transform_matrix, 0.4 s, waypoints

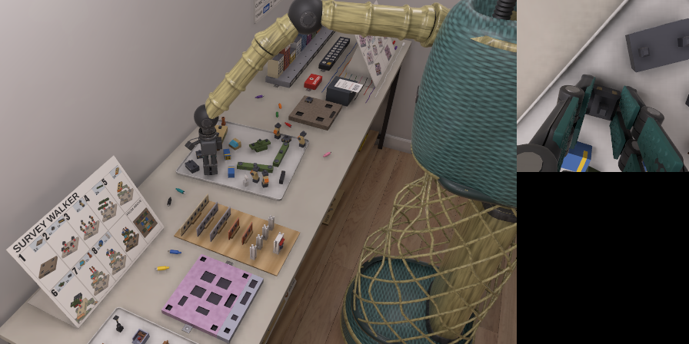R 870 57 33, 0 0 -100, 41 -91 0, 29. Base. Camera 292 1290 1188, 23 -72 -66, -95 -30 1
matrix: 0.910 0.414 0.001 0.870 0.414 -0.910 0.000 0.057 0.001 0.001 -1.000 0.033; gripper: 0.029
base: 0.000 0.000 0.000

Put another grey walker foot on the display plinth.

matrix: 0.910 0.415 0.002 0.870 0.415 -0.910 -0.001 0.057 0.002 0.002 -1.000 0.051; gripper: 0.000
